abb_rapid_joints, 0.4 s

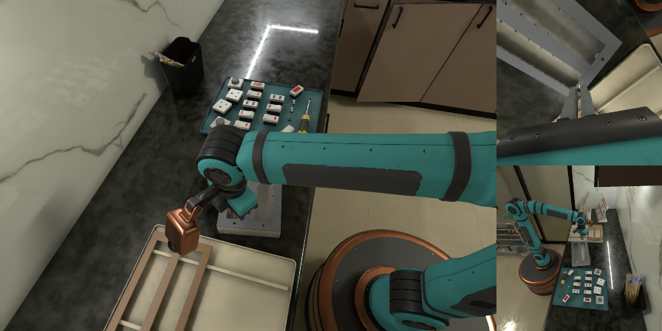R joints 13 -6 111 0 75 -58, 577 -118 98, 0 -1 -100, -71 70 0, 7. Base. Camera 513 157 692, 6 -57 -82, -100 -6 -3
MoveAbsJ [12.8,-5.7,110.6,-0.4,75.1,-58.1], vmax, fine, tool0;
g_MoveTo 7.2;
Set_base [0.0,0.0,0.0];

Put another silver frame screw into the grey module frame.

MoveAbsJ [11.7,-5.3,111.5,0.0,73.8,-57.4], vmax, fine, tool0;
g_MoveTo 0.0;
Set_base [-0.1,-0.1,0.0];
